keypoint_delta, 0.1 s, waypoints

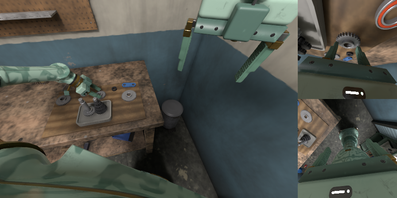R 131 144 195, 0 100 0, 95 0 -32, 110. L -310 502 447, 50 85 16, -31 0 95, 54. Base. Camera 543, 0 78 62, 100 0 0

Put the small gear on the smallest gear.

R500500500 L501501500510500469489501529 B500500500
